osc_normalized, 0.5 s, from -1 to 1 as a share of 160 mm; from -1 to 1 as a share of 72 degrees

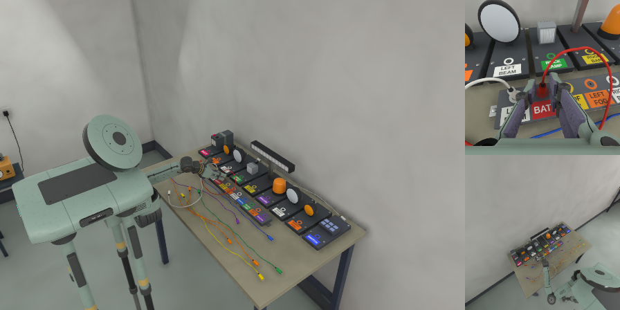R 758 165 61, 81 -14 -57, -18 -98 0, 24. Base. Camera -169 -1246 1301, 49 68 -55, 81 -59 -1

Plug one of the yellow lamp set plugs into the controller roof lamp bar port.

[-0.321, -0.065, 0.430, 0.015, 0.104, 0.055, 0.59, 0.000, 0.000, 0.000]
